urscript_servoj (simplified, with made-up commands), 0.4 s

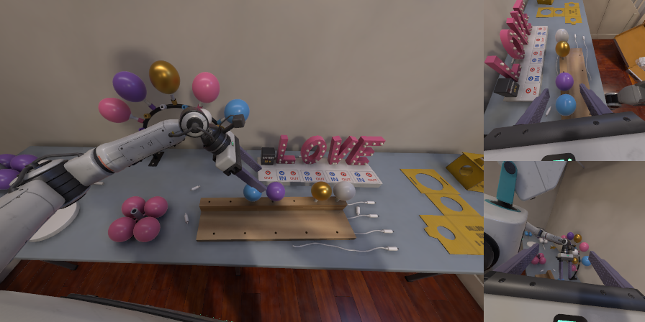R joints 7 42 64 142 -43 85 -20, 241 -210 511, 40 91 -7, 90 -37 25, 128. L joints 62 37 -63 101 -93 67 -19, 479 9 199, 8 -64 -76, -97 -23 9, 78. Torso joints 387. Base. Head 9 45. Camera 150 13 598, 70 11 -71, 16 -99 0
right: servoj([0.1227, 0.7254, 1.1137, 2.4805, -0.7561, 1.4774, -0.3460])
right: rq_move(0)
left: servoj([1.0805, 0.6371, -1.0991, 1.7685, -1.6182, 1.1635, -0.3397])
left: rq_move(99)
set_torso([0.387])
set_base([0.000, 0.000, 0.0000])
set_head([0.1567, 0.7871])

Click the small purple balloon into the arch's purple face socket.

right: servoj([0.1225, 0.7245, 1.1132, 2.4799, -0.7561, 1.4778, -0.3469])
left: servoj([1.0731, 0.6232, -1.1084, 1.7610, -1.6376, 1.1503, -0.3335])
set_base([0.000, 0.000, -0.0001])
